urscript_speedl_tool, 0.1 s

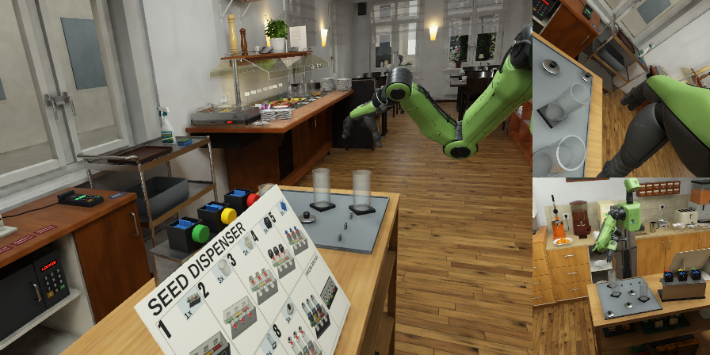R 279 268 1163, 8 94 32, -70 -18 69, 96, tips 16 -12 123, 23 106 124, 6 106 126, -10 40 66. Base. Camera 519, -2 30 95, 100 8 0

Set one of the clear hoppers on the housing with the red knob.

speedl(in_tool([0.033, -0.007, 0.096, 0.19, 0.02, -0.01]), a=5)
rq_move(12)
set_thumb([-0.005, 0.051, 0.003])
set_index([0.000, -0.071, 0.004])
set_middle([0.003, -0.060, -0.009])
set_ring([0.000, 0.000, 0.000])
set_base([0.000, 0.000, 0.00])
